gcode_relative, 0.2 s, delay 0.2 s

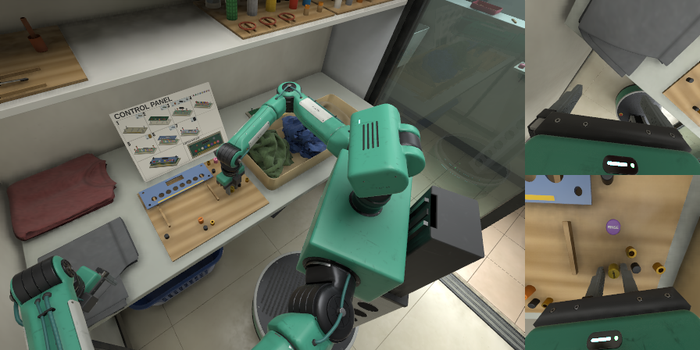R 495 -112 874, 0 0 -100, -30 -95 0, 30. L 584 444 1021, 1 0 -100, 0 -100 0, 110. Base. Camera 180 417 1752, 20 -59 -78, -91 -40 6

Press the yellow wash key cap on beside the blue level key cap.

T1 G91 G1 X-0.7 Y-0.7 Z0.1 A0.0 B0.0 C0.0 S0.0
